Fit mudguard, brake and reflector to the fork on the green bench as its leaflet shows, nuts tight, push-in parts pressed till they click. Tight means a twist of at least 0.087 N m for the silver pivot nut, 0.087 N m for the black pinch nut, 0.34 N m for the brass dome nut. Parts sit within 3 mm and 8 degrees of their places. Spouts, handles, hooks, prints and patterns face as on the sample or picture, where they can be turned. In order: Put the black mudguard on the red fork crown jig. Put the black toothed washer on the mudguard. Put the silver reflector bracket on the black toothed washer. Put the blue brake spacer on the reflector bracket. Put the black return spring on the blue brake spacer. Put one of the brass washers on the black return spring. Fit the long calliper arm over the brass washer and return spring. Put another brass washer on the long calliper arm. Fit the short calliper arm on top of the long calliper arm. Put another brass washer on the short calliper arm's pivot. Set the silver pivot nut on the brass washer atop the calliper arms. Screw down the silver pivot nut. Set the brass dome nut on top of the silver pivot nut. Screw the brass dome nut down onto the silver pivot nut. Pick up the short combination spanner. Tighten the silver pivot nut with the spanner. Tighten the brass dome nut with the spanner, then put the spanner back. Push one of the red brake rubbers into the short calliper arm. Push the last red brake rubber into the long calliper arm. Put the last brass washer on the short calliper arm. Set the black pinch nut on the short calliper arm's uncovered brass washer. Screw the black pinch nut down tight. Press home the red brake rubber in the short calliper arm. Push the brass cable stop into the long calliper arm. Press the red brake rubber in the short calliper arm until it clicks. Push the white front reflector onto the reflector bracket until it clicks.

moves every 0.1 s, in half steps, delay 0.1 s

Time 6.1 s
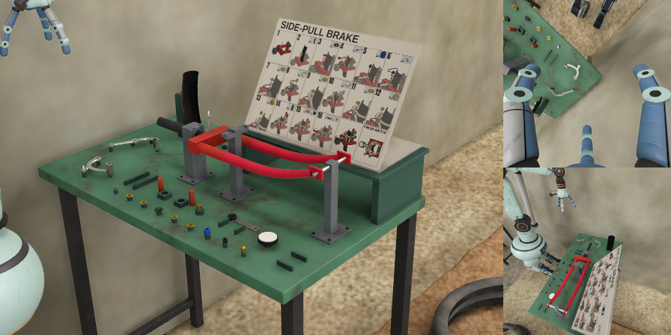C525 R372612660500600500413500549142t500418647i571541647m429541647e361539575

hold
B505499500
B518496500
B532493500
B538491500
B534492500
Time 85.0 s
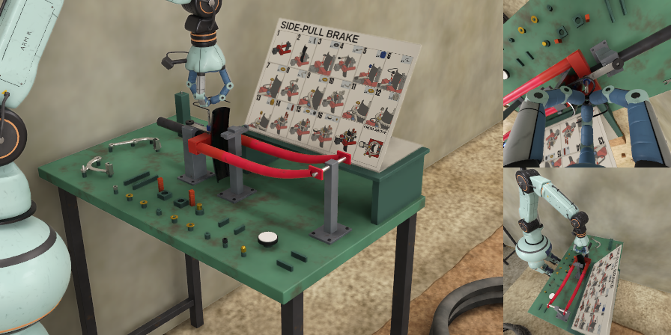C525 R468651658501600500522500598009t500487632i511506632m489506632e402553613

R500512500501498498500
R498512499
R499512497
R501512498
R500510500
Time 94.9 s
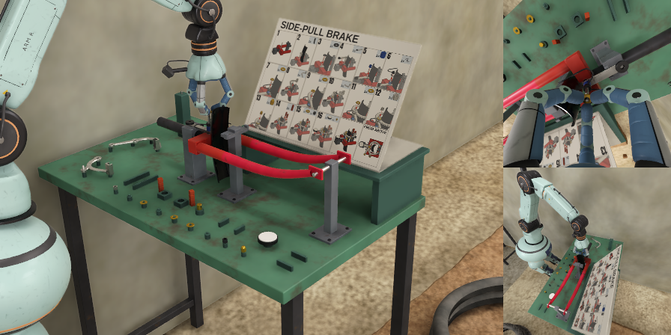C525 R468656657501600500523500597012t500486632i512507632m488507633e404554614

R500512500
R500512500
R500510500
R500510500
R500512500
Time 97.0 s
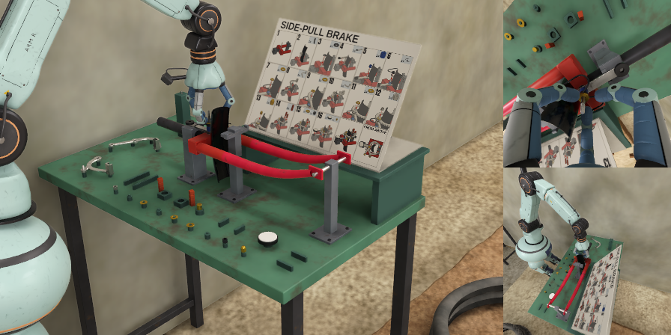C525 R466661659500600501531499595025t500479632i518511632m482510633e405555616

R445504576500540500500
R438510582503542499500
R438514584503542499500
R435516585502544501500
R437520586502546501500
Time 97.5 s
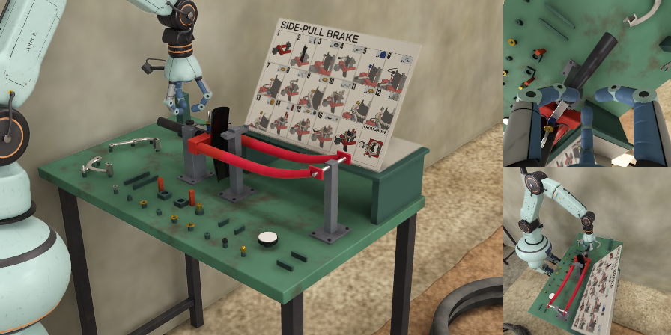C525 R451663680502600501564499577026t500479632i518511632m482510633e400557623

R438522584503548499500
R438528582503550499500
R437534579503554499500
R439544574503558499500
R443554564503560499500
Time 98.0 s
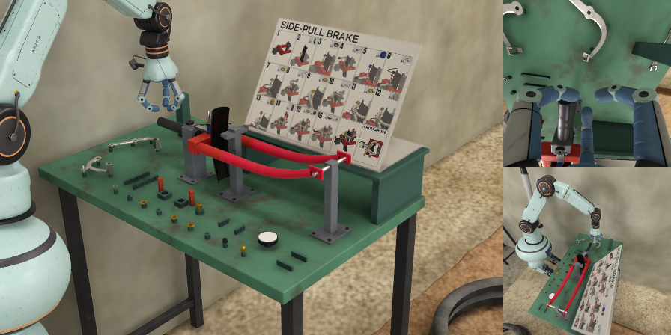C525 R434671702503600500592497539026t500479632i518511632m482510633e397563635

R458568540503560499500
R473574516503556499500
R491564497502542501500
R502548488500528500500
R505526491500514500500
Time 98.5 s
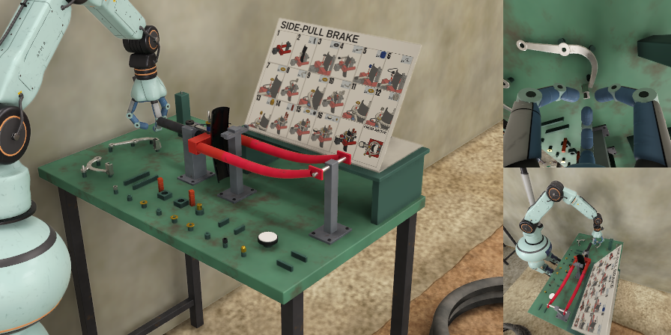C525 R426688709504600499600496493026t500479632i518511632m482510633e396572645

R503508497
hold
hold
R502516490
R504532482
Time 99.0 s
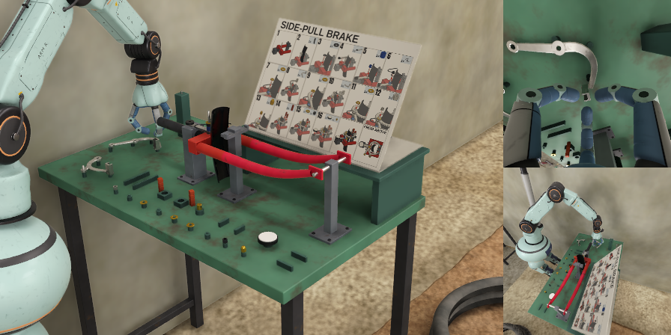C525 R426690708504600499599496489026t500479632i518511632m482510633e397573646

R509534482
R511526487
R507518492
R501506496
hold
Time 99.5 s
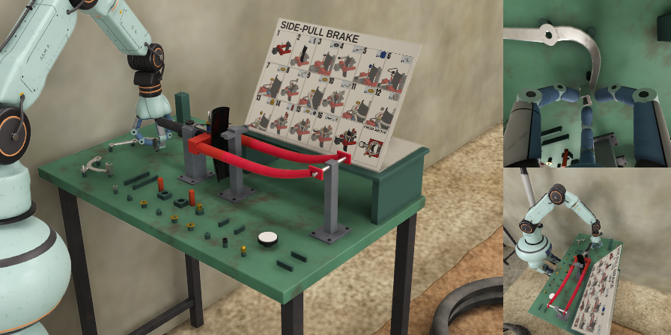C525 R428697704504600499599496489026t500479632i518511632m482510633e399576647

hold
Rt500505500i496498500m505498500
hold
Rt500505500i496498500m505498500
Rt500504500i496497500m504497500
Rt500503500i496497500m504497500
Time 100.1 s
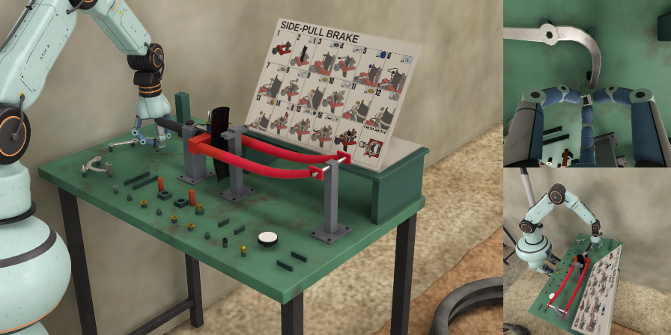C525 R428697704504600499599496489017t500484632i514509632m486508633e399576647

Rt500504500i496497500m504497500
Rt500504500i501500500m505497500
Rt500505500m505497500
Rt500499500m505497500
Rt500502498i495497497m503498497
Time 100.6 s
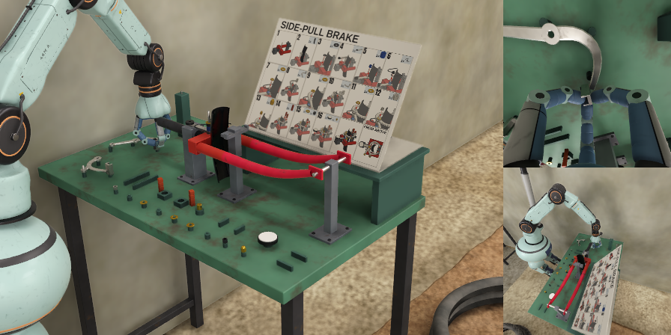C525 R428697704504600499599496489007t500489633i513508633m493504633e399576647

Rt500507494i488493492m508495491
Rt500510493i486492490m510494489
Rt500509494i488493491m510495491
Ri488492491
Rm511494491
Rt500509494
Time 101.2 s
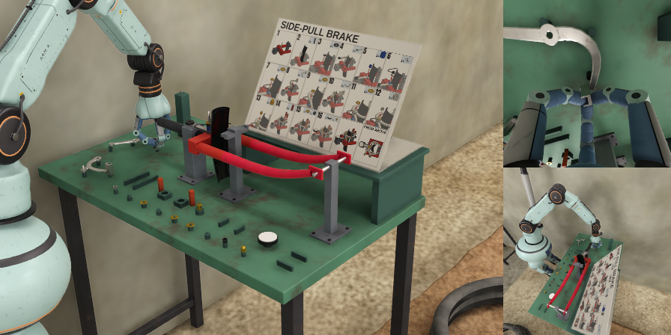C525 R428697704504600499599496489005t500489632i511507632m494503632e399576647

Ri487491490
R499498502m512494490
R494482511t500510493i486491489
R487460519m512494489
R486432521500498500500
R494410517t500511492i485490488m513493488
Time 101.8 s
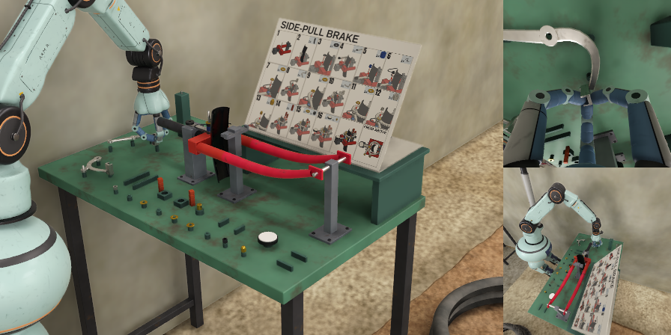C525 R427693706504600499599496489004t500489632i511507632m494503632e397574646

R511404498502496501500t500512492i484489487m515492487
R530406477502496501500t500512491i483489486
R543414458500496500500
R553424447500496500500
R559434438500496500500
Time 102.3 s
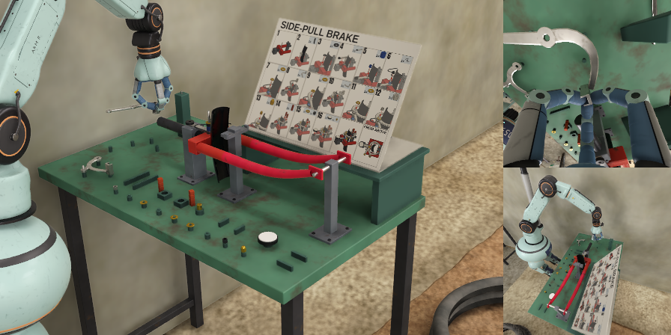C525 R430671705504600501600496492004t500490632i512507632m494503632e395563636

R563442431498496499500
R566452430498496499500
R568456429
R571462428500498500500
R572466426501496498500
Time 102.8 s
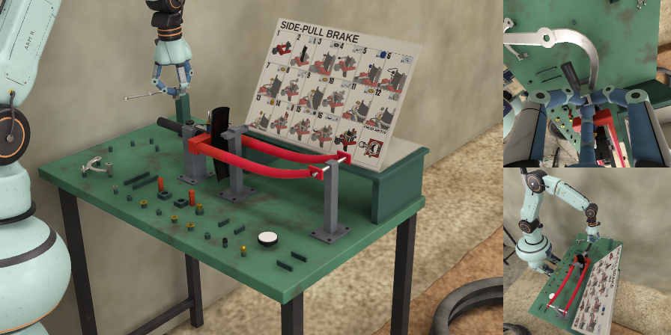C525 R449654685504600501600496496004t500490632i512507632m494503632e397555623

R572470424501496498500
R572474424500496500500
R573482427498496499500
R577486424499496497500
R574490425501494498500
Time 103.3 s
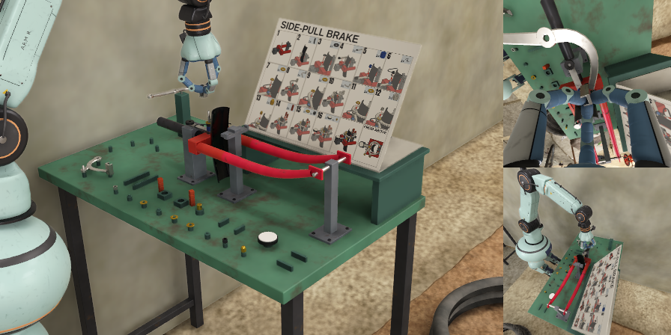C525 R468646665505600502600495500004t500490632i512507632m494503632e401553615

R568496431500494500500
R557502444501494498500
R539506463501494498500
R518504481
hold
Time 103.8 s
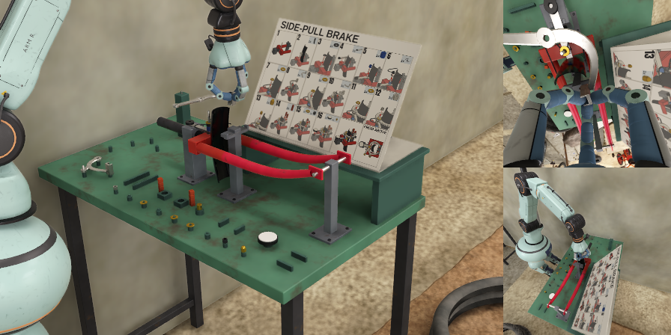C525 R485646649505600503600494505004t500490632i512507632m494503632e408555610

hold
hold
hold
R509506493501506503500
R516514485503512503500
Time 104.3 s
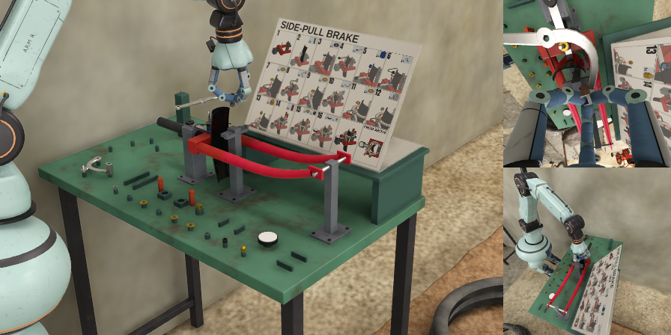C525 R485646648506600503600494506004t500490632i512507632m494503632e408555610

R516520486503510503500
R510520491
R503512497
hold
hold
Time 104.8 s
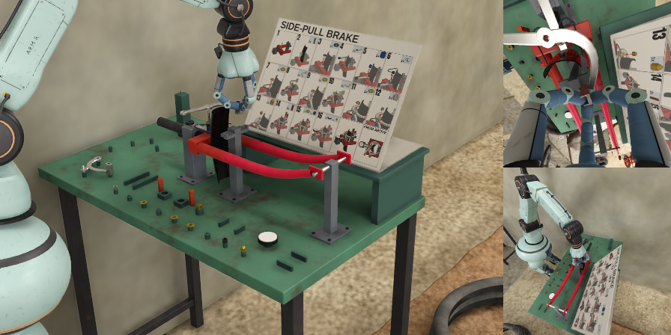C525 R488650646504600504600496500004t500490632i512507632m494503632e412557610

hold
R500500500
R500502500
R500506500
R500510500
R500510500
R500510500i483490484
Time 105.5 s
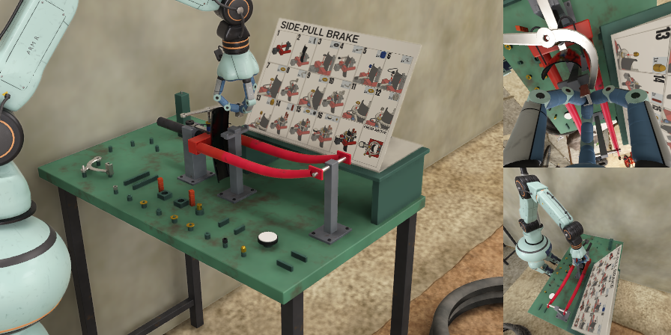C525 R488652646504600504600496500004t500490632i512507632m494503632e412557610

hold
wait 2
R500500500
R500506500
R500510500
R500512500
